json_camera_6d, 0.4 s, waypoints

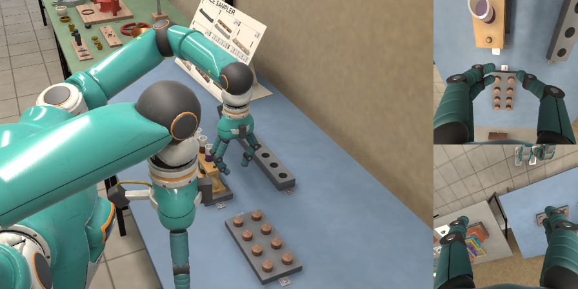R -50 155 661, 1 81 58, -11 -58 81, 126, tips 0 -75 146, 12 74 147, -12 74 147. L 44 48 1165, 0 82 58, 92 -23 32, 36, tips 0 27 145, 12 -25 146, -12 -26 147. Base. Camera 856, -1 -81 -58
{"right": {"position": [-0.050, 0.155, 0.661], "rotation": [-0.994, 0.075, -0.079, -0.108, -0.580, 0.808], "gripper": 0.126, "thumb": [0.000, -0.075, 0.146], "index": [0.012, 0.074, 0.147], "middle": [-0.012, 0.074, 0.147]}, "left": {"position": [0.044, 0.048, 1.165], "rotation": [-0.394, -0.531, 0.750, 0.919, -0.231, 0.320], "gripper": 0.036, "thumb": [0.000, 0.027, 0.145], "index": [0.012, -0.025, 0.146], "middle": [-0.012, -0.026, 0.147]}, "base": [0.000, 0.000, 0.000]}

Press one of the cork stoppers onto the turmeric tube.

{"right": {"position": [-0.050, 0.156, 0.662], "rotation": [-0.994, 0.074, -0.080, -0.108, -0.580, 0.807], "gripper": 0.126, "thumb": [0.000, -0.075, 0.146], "index": [0.012, 0.074, 0.147], "middle": [-0.012, 0.074, 0.147]}, "left": {"position": [0.101, 0.142, 1.155], "rotation": [-0.394, -0.529, 0.752, 0.919, -0.223, 0.324], "gripper": 0.036, "thumb": [0.000, 0.027, 0.145], "index": [0.012, -0.026, 0.146], "middle": [-0.012, -0.026, 0.146]}, "base": [0.000, 0.000, 0.000]}
